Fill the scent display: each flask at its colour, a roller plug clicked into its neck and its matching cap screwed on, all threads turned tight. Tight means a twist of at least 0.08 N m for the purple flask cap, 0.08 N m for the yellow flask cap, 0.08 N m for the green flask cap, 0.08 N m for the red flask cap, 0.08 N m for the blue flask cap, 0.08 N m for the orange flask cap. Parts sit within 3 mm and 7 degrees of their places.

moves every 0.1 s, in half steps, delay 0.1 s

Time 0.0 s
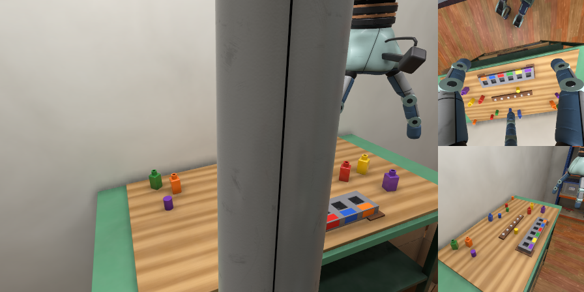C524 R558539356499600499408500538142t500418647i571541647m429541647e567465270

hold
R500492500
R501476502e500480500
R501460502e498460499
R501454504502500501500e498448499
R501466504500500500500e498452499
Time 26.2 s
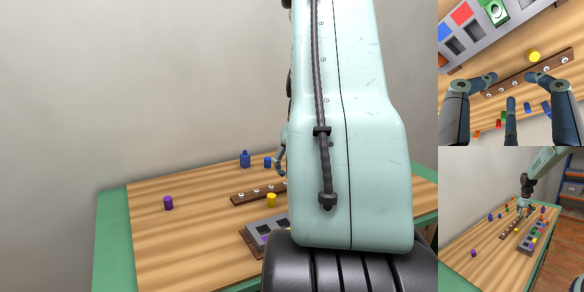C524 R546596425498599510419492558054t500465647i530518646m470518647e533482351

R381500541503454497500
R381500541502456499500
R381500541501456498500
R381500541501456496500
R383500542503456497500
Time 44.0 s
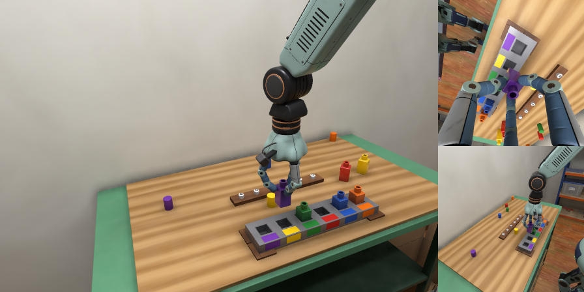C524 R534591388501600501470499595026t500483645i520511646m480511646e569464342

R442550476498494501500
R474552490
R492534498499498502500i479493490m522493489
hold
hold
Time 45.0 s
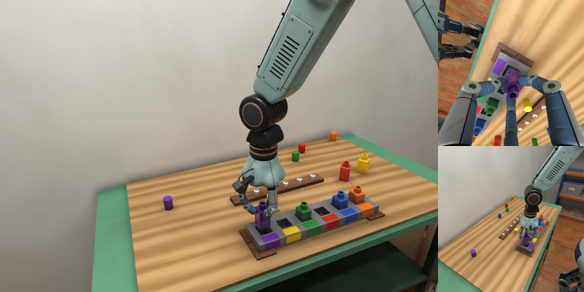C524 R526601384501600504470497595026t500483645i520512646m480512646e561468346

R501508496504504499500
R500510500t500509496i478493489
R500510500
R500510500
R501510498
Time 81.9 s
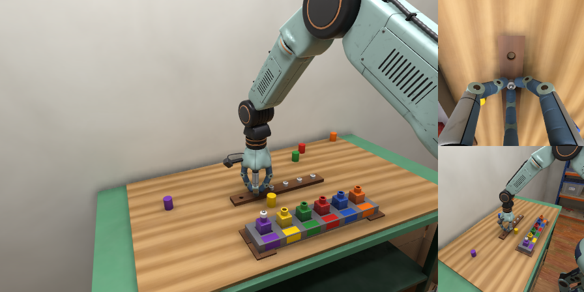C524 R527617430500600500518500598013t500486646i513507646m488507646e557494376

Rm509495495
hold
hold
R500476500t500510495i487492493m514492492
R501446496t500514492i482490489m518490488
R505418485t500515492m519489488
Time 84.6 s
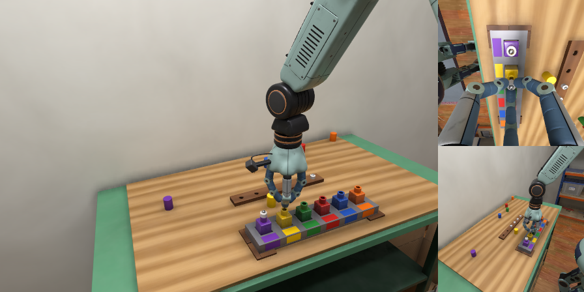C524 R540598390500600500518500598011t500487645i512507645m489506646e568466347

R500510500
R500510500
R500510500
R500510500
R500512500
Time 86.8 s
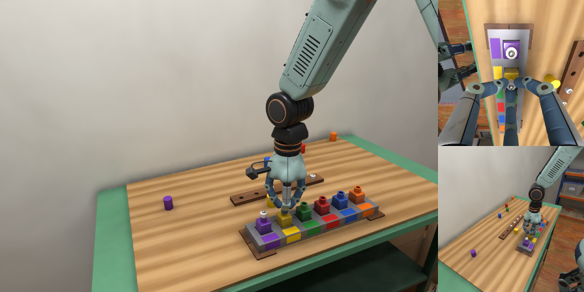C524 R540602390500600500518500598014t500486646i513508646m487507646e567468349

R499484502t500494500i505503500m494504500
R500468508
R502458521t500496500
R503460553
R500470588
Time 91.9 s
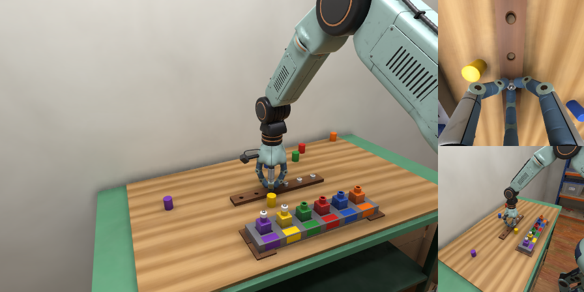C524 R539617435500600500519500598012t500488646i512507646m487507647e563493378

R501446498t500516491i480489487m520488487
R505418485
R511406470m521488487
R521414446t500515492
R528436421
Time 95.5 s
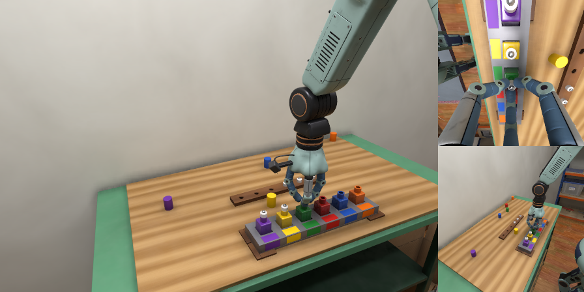C524 R553602394500600500519500598010t500489646i512507646m488507646e573467351

hold
R501498498t500513493i483490490m518490489
Rt500506497i493496496m508496496
R500496500t500499500i501500500m499500500
Rt500497500i502501500m498501500
R500492500t500495500i503502500m496502500
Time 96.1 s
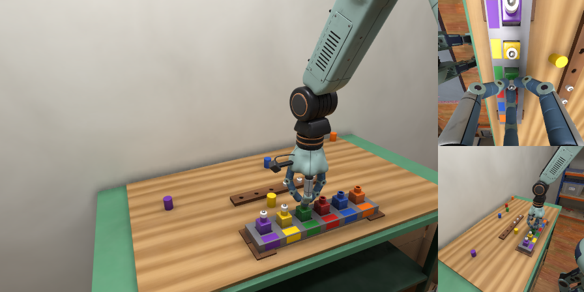C524 R553601394500600500519500598014t500487646i514507646m487508647e573466350

R499484502t500491500i506504500m494504500
R499472510i505503500m495503500
R501464523499498498500t500495500i503502500
R500468556t500499500
R499480587500500500500
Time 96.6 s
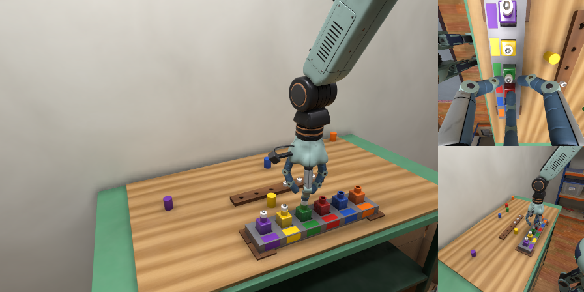C524 R553595398501600500518500598028t500478646i519510646m481511647e575465349

R498492604
R499500606
R498510602
R499524598
R500550584
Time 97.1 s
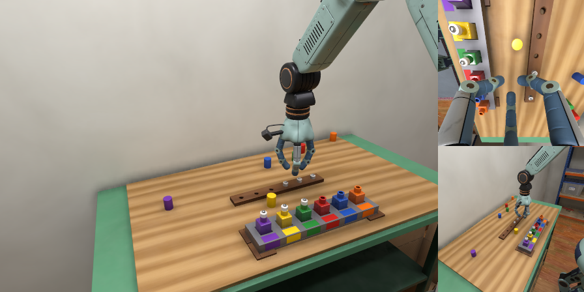C524 R553594426500600499518501598028t500478646i519510646m481511647e573477366

R500570563
R499572537
R498558514
R499530502
hold
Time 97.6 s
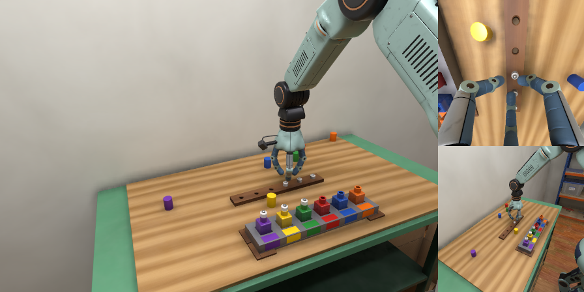C524 R553610438500600499518501598028t500478646i519510646m481511647e570488377

hold
hold
R494508506
R490514512
R493518508
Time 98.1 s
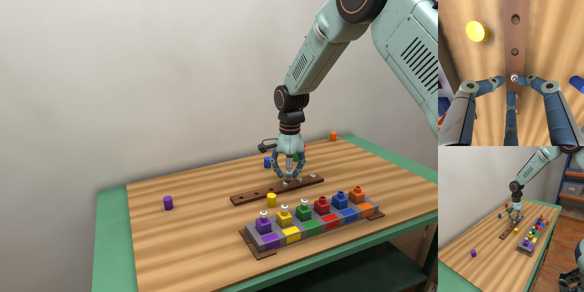C524 R552612438500600500518500598028t500478646i519510646m481511647e570490378

R497518503
R500520500
R500518500
R500514500
R500508500
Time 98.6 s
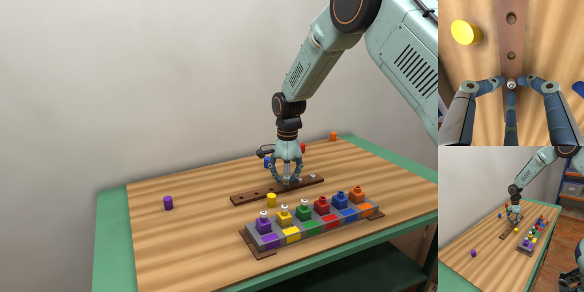C524 R552616439500600500518500598028t500478646i519510646m481511647e569493380

hold
hold
Rt500504500i496498500m504497500
hold
Rt500505500m504497500
Rt500504500i496498500m505497500
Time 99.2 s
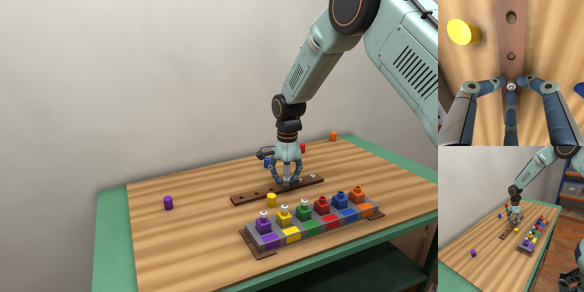C524 R552617439500600500518500598021t500482646i516509646m484509647e569493380

Rt500504500i496498500m505498500
Rt500504500i496498500m505498500
Rt500504500i496498500m501500500
Rt500501499i498499499m503498498
R500502500t500503498i494497497m507496496
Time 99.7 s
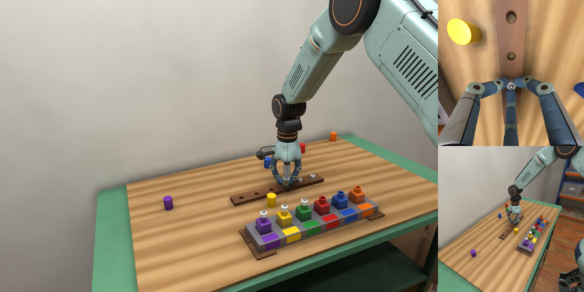C524 R552617439500600500518500598014t500486647i513508647m487508648e569493380

Rt500506497i491495495m511494495
Rt500505498i493496496m508496496
hold
hold
R500476500t500507496i490494494m511494494
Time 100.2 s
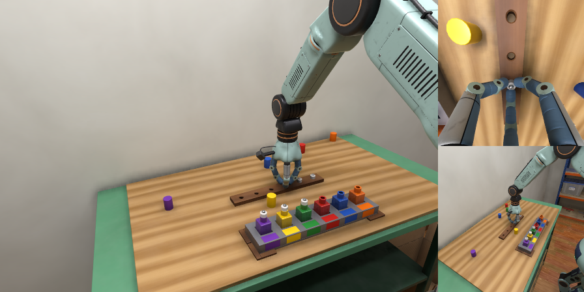C524 R552617439500600500518500598012t500486646i513507646m488507647e569493381

R501446496t500510495i486492492m515492492
R505418485
R511404472
R523412446t500511495i485492491m515492491
R532434422t500512494i483491490m517491490
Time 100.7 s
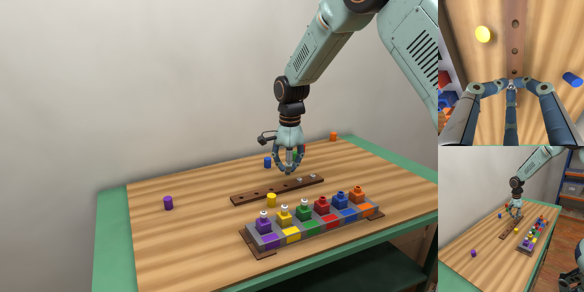C524 R553599435500600500518500598011t500487646i513506646m488506646e573479368

R537464407t500514493i481490488m519489488
R541488400t500514492i480490487m520489487
R542500396
R541506400
R532514422
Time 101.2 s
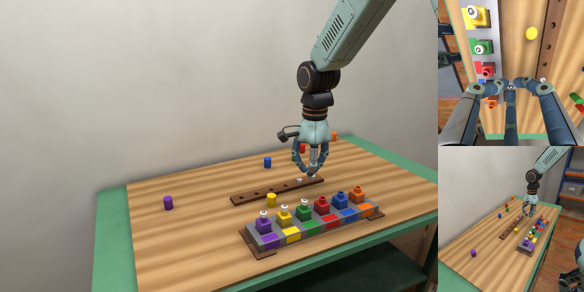C524 R564592408500600501518499598010t500487645i512507646m489506646e579465350

R520522450t500511494i483491490m517490489
R509516478t500510495i485492491m515492491
Rt500509496i486493493m514492492
R500500500i486493492
Rt500510495
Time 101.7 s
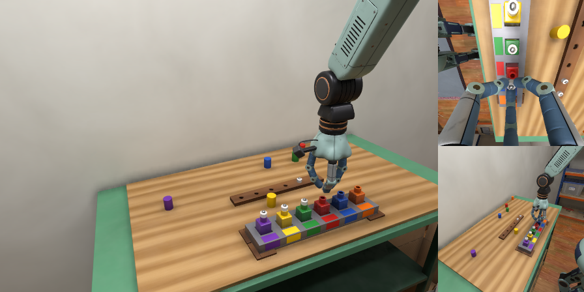C524 R568596399500600500518500598011t500487646i512507646m488506646e580464348

hold
R496504501499500502500
R493508502
R495508503
R498510501
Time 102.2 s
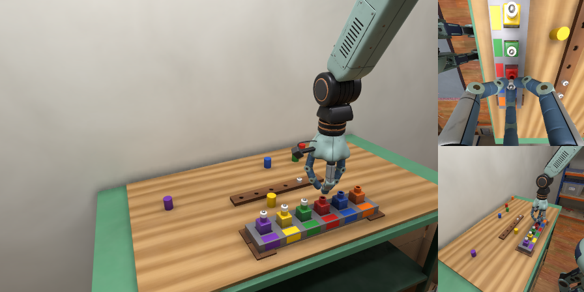C524 R567597399499600500518500598011t500487646i512507646m488506646e580465349

R500510500
R500510500
R500510500
R500510500
R500510500
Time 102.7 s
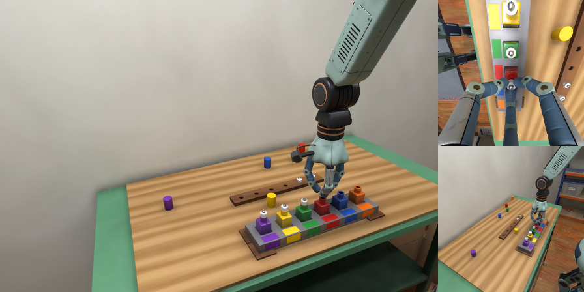C524 R567600399500600500518500598011t500487646i512507646m488506646e579466351

R500510500
R500510500
R500514500t500511494i484492491m516492490
R500518500t500513494i482491490m518490489
R500520500t500514493i481489488m520489487
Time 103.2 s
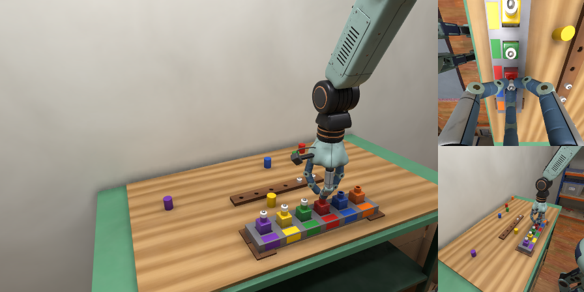C524 R567601399499600500518500598010t500488645i512507645m488507646e579466352

R499500502
R498500499500500500500
hold
hold
hold
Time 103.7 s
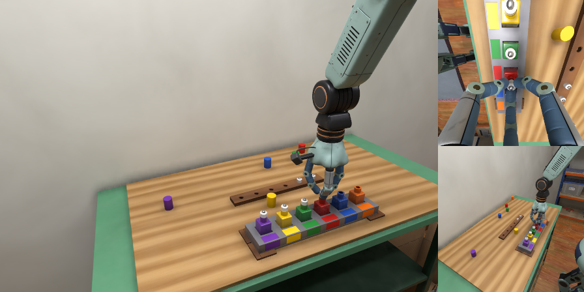C524 R567601399499600500518500598010t500487645i512507645m488506646e579466352

hold
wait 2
R502504499499500498500
R503506497
R501510498
R501514498
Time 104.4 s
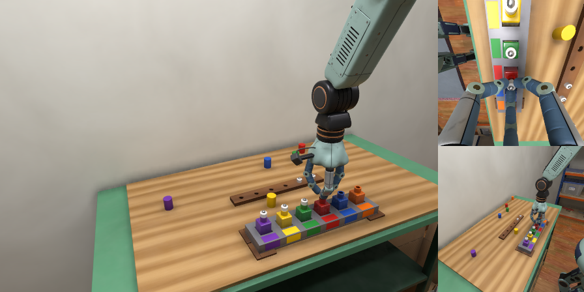C524 R567601399500600500518500598010t500488645i512507645m488506646e579466352

R501516498
R501520498
R501522498
R499526498
R498528499
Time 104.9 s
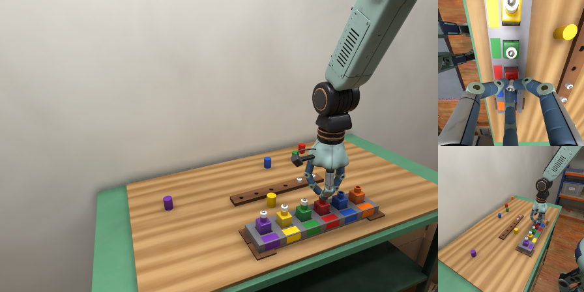C524 R567602399500600500518500598010t500488645i509507643m486506647e579467353

R498526499i485489492
R499526498
hold
hold
R501516498
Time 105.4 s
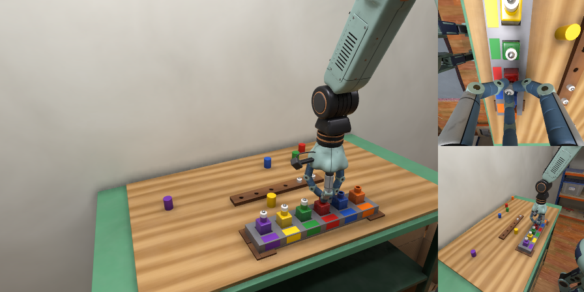C524 R567603399500600500518500598010t500488645i507508641m485505647e578468354

R501510498
R501504498
R502498501
hold
hold
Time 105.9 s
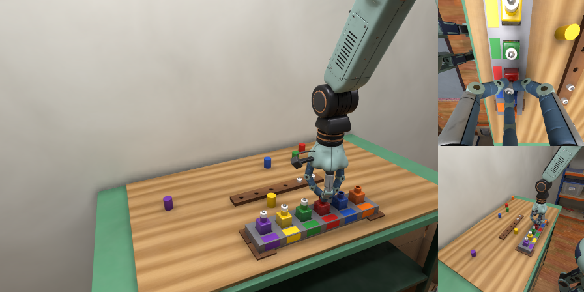C524 R567603399500600500518500598010t500487646i508507643m485505647e579467353

hold
R498500499498500493500
R496500499493500481500
R494500500489500474500i485489490m524490486
R493502502490500472500
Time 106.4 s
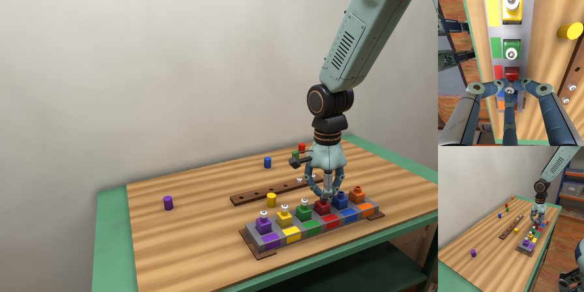C524 R567602399509600497518502598010t500487646i508507644m485505647e575469355

R495504503492500477500
R498504501
R500506500499500496500
R501508498
R500500500
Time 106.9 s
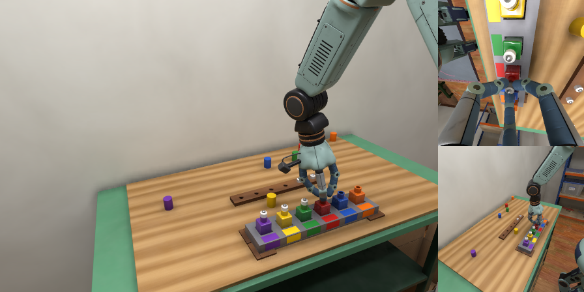C524 R566603400522597492519504598010t500487646i508507643m485505647e571471358

hold
Ri484490490m523490487
hold
hold
hold
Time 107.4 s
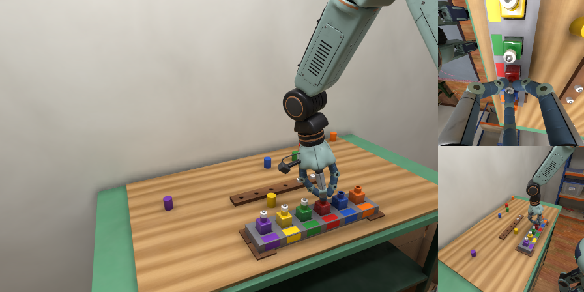C524 R566602400522597492519504598010t500487646i508507643m485505647e571471358

hold
R501496498
R502490499
R502486499t500510495i489493493m517494491
R504486499
R502490501
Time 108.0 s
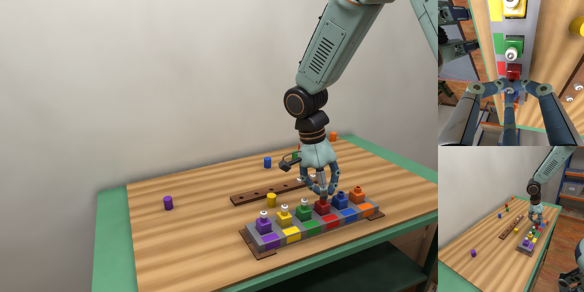C524 R567600399522597492519504598011t500487646i508507644m484505647e572470356

hold
R500500500
hold
hold
R500504500
R500510500
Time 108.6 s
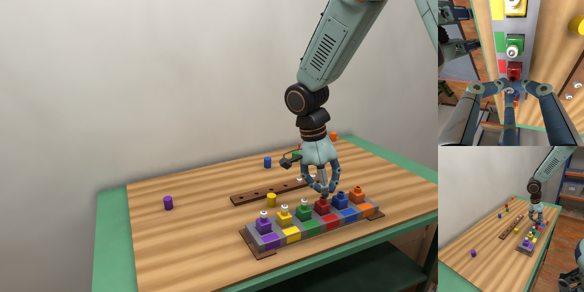C524 R567600399522597492519504598011t500487646i508507644m484505647e572470356

R498512499
R498510499
R500510500
R500510500
R500510500
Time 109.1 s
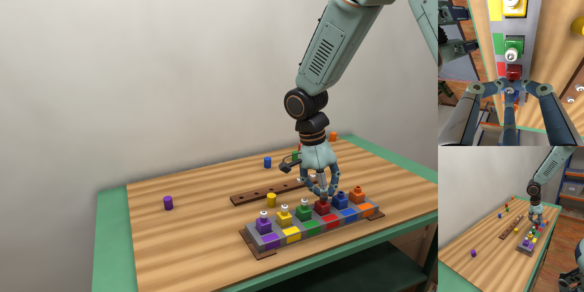C524 R567602399522597492519504598011t500487646i508507643m484505647e572471357

R500500500t500512494i486491491m520492490
hold
hold
Ri486491491m520492489
hold
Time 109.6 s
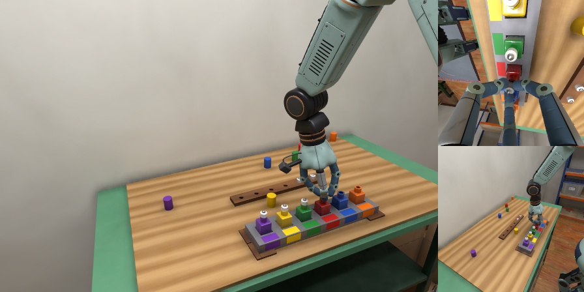C524 R567602399522597492519504598011t500487646i507507643m484505647e572471357

hold
Rt500510495i488492493m517494491
R500498500
R500496500
R498496501
R498500501
R498506501
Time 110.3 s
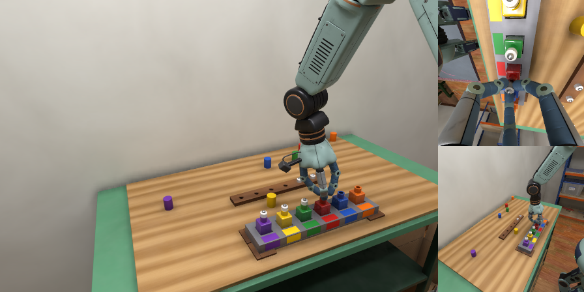C524 R566601400522597492519504598011t500487646i508507644m484505647e572471357

R498508499
R500508500i487492492m517493491
R500510500
R500500500t500511494i486491490m520492490
Rt500513493i484489489m522491488
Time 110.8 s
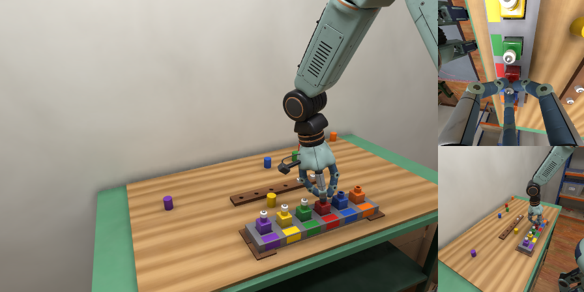C524 R566603400522597492519504598011t500487646i507507643m484504647e571471358

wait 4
Ri485490490m521492488
Rt500506497i493495496m511496495
Rt500499500i500500501m500500501
Rt500498500i502501500m498501500
Rt500496500i504502500m497502500
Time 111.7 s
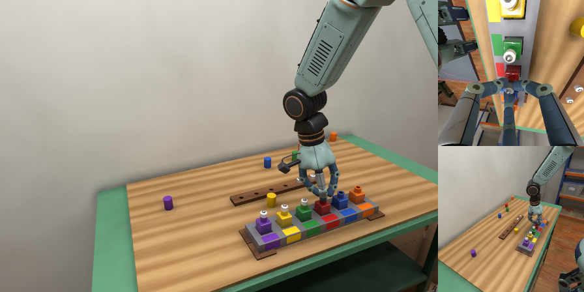C524 R566602400522597492519504598014t500485646i508508644m482505648e571471358

Rt500494500i507503501m496504499
Ri510503502m498505498
Ri507501502m500504499
Ri504500502m502503499
Rm502501500
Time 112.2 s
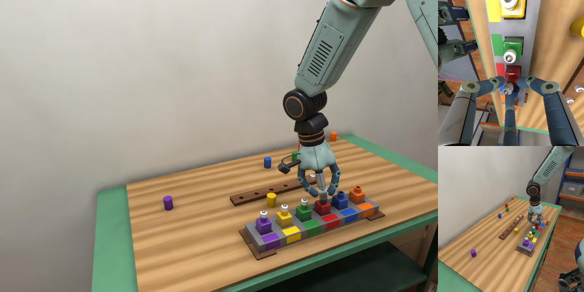C524 R566603400522597492519504598026t500479646i517511645m480510647e571471358

Ri501500501
Rm501500500
hold
hold
hold
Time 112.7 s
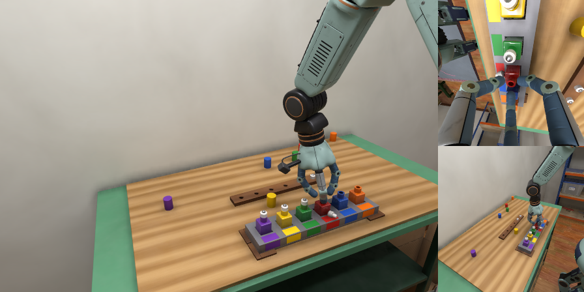C524 R566602400522597492519504598026t500479646i518511646m482510646e571471358

hold
hold
hold
hold
R502486499502510501500
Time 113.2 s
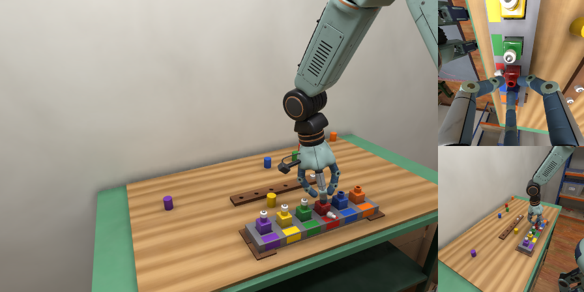C524 R566602400522597492519504598026t500479646i518511646m482510646e571471358

R503474497506526502500
R504482493513556504500
R505496491522584504500
R505502489524598505500
R503502489520600508500
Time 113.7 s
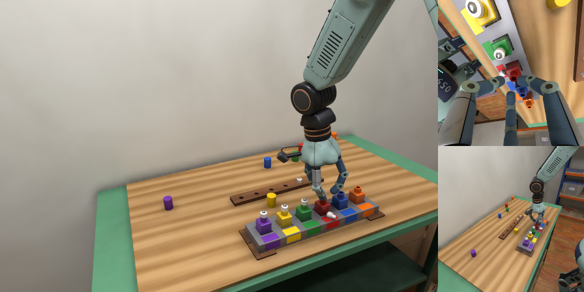C524 R567599398516599495570492571026t500479646i518511646m482510646e575467353

R505502489518600510500
R507502490516600509500
R505502489514600510500
R505502489511602512500
R505502489509604513500
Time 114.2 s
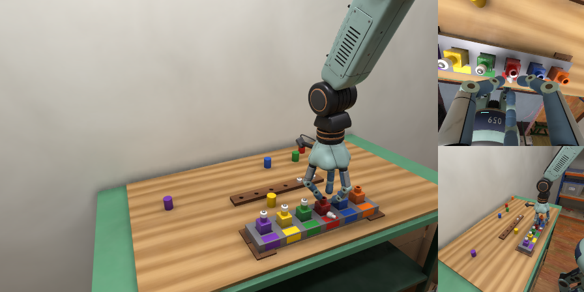C524 R568600395504600500598496483026t500479646i518511646m482510646e579465349

R505502489507598512500
R505502491505580512500
R502500492503558509500
R501500496501532504500
hold
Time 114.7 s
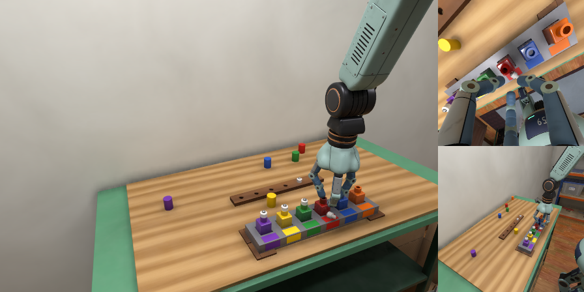C524 R569600393496600504568505426026t500479646i518511646m482510646e581463347

hold
R500500500500500500500t500505501i504502500m497502500
Rt500512496
Rt500517491
Rt500517490
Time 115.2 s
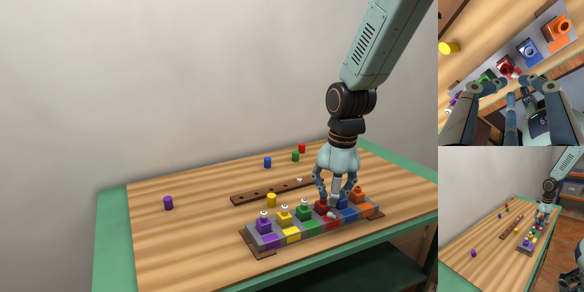C524 R569600393496600504567505426023t500490643i521512646m479512646e581463347

Rt500516489
Rt500515488
Rt500513487
Rt500512488
Rt500510490
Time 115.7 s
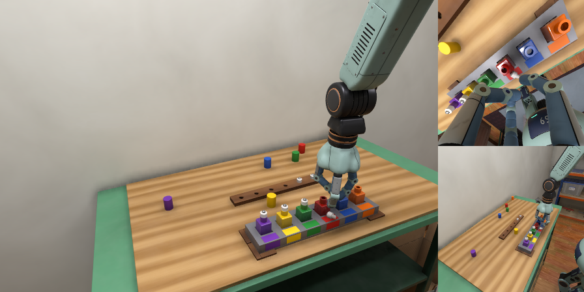C524 R569600393496600504567505426026t500513624i522513646m479512646e581463347

Rt500509487
Rt500509489
Rt500507491
R500504500t500504493
R499518504500502500500t500502496
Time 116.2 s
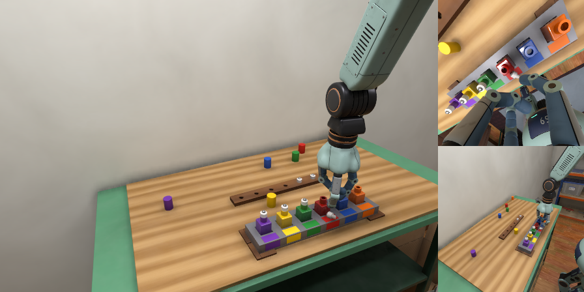C524 R569601393496600504567505426034t500526609i522513646m479512646e581463347

R498530508t500501497
R498534506500502500500t500501497
R499530502
R500526500t500500497
R500520500t500500497
